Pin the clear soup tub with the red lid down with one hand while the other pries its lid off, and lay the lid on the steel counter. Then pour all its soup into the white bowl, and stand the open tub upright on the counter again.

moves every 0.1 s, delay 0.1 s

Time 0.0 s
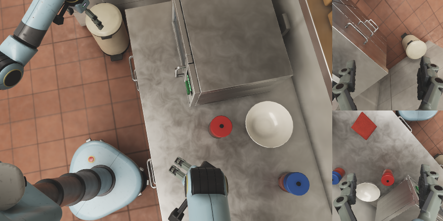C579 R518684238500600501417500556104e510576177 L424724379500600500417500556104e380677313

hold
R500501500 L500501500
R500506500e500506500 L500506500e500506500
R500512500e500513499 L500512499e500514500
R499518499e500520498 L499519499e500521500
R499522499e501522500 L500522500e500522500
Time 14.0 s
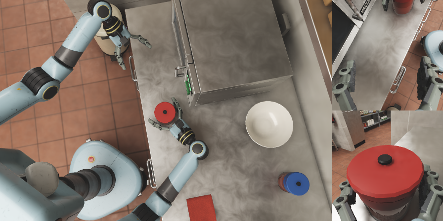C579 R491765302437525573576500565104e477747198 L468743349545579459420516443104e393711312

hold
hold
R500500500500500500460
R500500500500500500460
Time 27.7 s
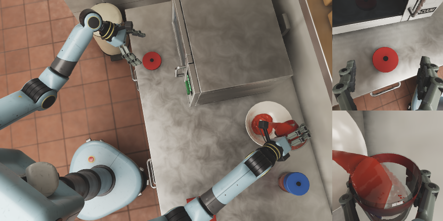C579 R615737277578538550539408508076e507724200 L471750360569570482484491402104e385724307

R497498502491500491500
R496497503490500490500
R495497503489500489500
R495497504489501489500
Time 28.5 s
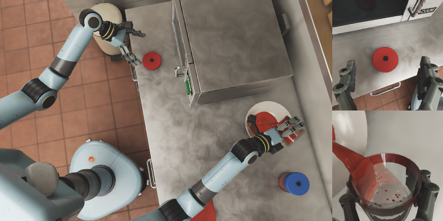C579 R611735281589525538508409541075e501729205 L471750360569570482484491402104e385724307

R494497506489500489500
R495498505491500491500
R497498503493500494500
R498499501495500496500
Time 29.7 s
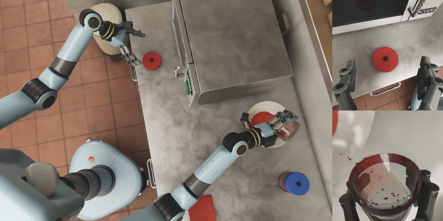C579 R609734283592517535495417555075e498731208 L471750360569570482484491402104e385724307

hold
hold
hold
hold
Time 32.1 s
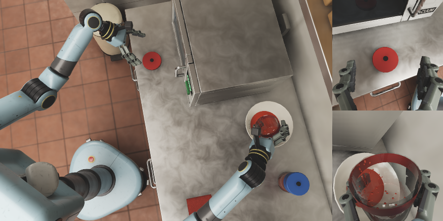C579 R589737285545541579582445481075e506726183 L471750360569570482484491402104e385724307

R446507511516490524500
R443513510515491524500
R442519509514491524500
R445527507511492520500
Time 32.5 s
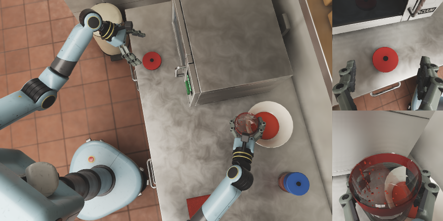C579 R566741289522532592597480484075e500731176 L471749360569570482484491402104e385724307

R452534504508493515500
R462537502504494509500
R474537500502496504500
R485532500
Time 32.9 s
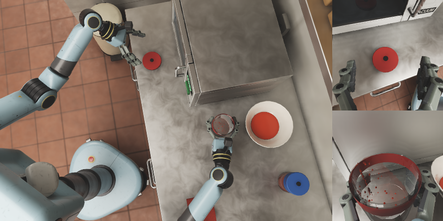C579 R548756291508525596600500492075e491738175 L471749360569570482484491402104e385724307

R494526500
R498518500
R499511499
R500506499
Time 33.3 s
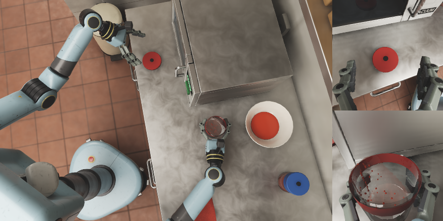C579 R546764291507525597600500493075e488741177 L471750360569570482484491402104e385724307

R500504499
hold
hold
hold
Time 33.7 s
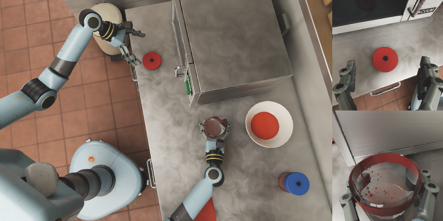C579 R546765291507525597600500493075e488741178 L471749359569570483484491402104e385724307

R500500500500500500500
hold
hold
hold
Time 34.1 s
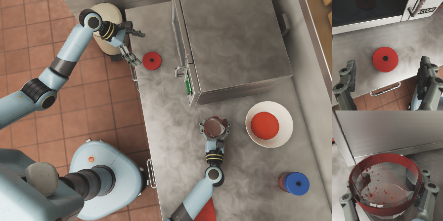C579 R546765291507525597600500493075e488741178 L471750360569570482484491402104e385724307

hold
hold
hold
hold
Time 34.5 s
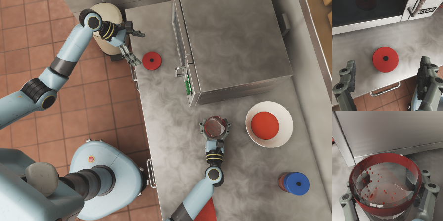C579 R546765291507525597600500493075e488741178 L471749360569570482484491402104e385724307

R500500500500500500517
hold
R500501500
hold
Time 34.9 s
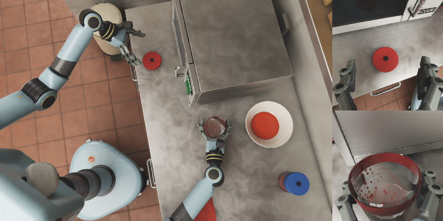C579 R546765291507525597600500493099e488741178 L471750360569570482484491402104e385724307

R499499499499500500500
R499497494
R499495487
R498490476
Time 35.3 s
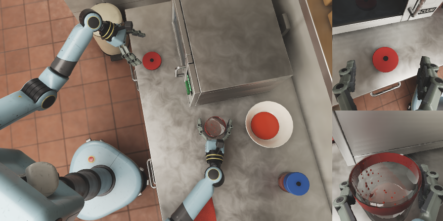C579 R546765290507526596600500492102e489740175 L471750360569570482484491402104e385724307

R497485467
R497481461
R497479460
R497480465501499500500
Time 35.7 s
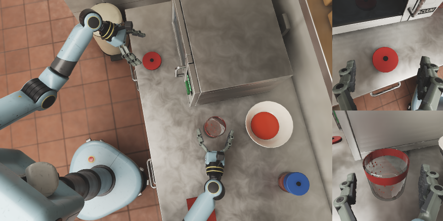C579 R545759275508526596600500492104e493730155 L471749359569570482484491402104e385724307

R497482472
R498486481
R499491488
hold
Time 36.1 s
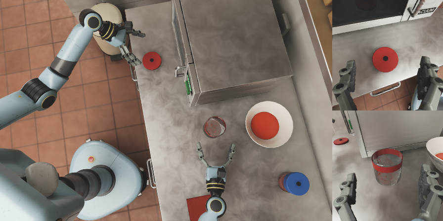C579 R544752265507526596600500493104e498716144 L471749360569570482484491402104e385724307

R500499498
hold
hold
hold
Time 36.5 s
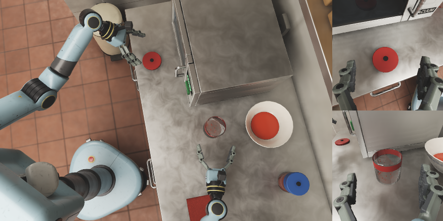C579 R544752264507526596600500493104e498716144 L471749360569570482484491402104e385724307

hold
hold
hold
hold
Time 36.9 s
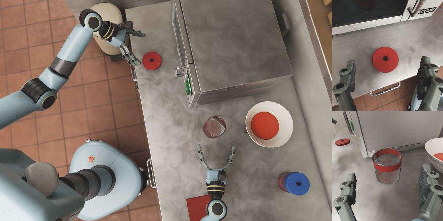C579 R544752264507525596600500493104e498716144 L471749359569570482484491402104e385724307

hold
hold
hold
hold
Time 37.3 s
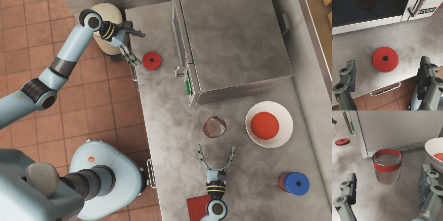C579 R544752264507525596600500493104e498716144 L471749359569570482484491402104e385724307

hold
hold
hold
hold
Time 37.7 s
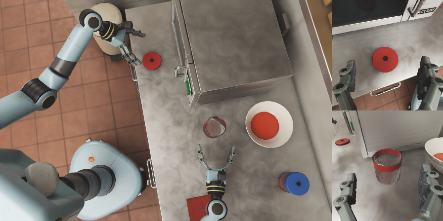C579 R544752264507525596600500493104e498716144 L471749359569570482484491402104e385724307

done
